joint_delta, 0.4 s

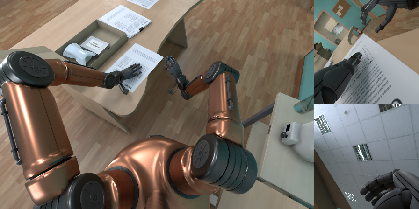R joints 33 85 1 76 -59 -98 -4, 597 -218 750, 92 37 -17, 16 6 99, 34, tips 13 16 105, 18 62 105, 3 62 105, -10 63 102. L joints 7 65 11 97 -40 -17 -17, 556 -11 717, 16 -17 -97, -66 72 -24, 27, tips 47 -87 62, 22 -122 80, 3 -131 82, -16 -123 81. Torso joints 32. Camera 40 -16 1401, 43 -12 -90, -26 -97 0

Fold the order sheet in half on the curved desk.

R499501501497501502502498t500503500i500498500m500498500r500497500 L493504498495502514501484i501505504m501508509r502503503
